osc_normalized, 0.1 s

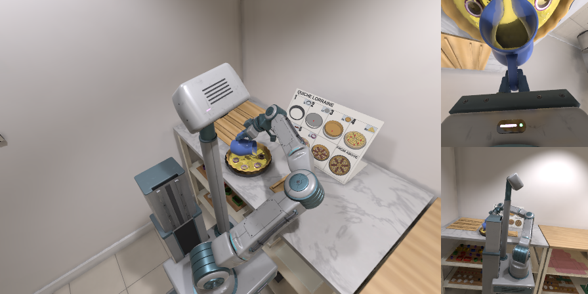R -294 436 152, -65 -36 -67, 49 -87 0, 13. Base. Camera 358 -87 820, -64 40 -65, 60 79 -10

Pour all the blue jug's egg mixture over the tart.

[0.003, -0.001, 0.001, 0.000, 0.000, 0.000, 1.00, 0.000, 0.000, 0.000]
